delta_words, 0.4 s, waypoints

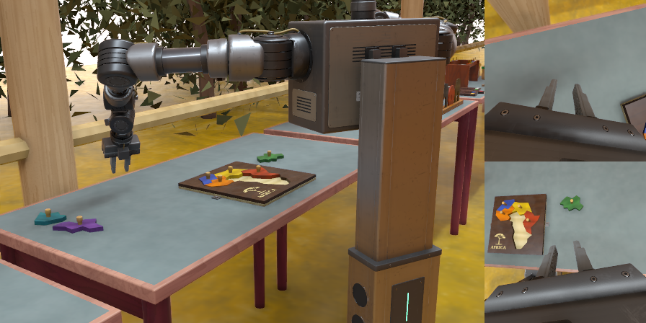R 318 261 1947, -49 85 20, 38 0 93, 32. L -411 462 1667, -21 87 45, 91 0 42, 32. Base. Camera 558, -1 26 97, 100 2 0

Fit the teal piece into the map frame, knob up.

R right 0 L left 113 down 8 near 126 tipnear 4 cw 4 tipright 2
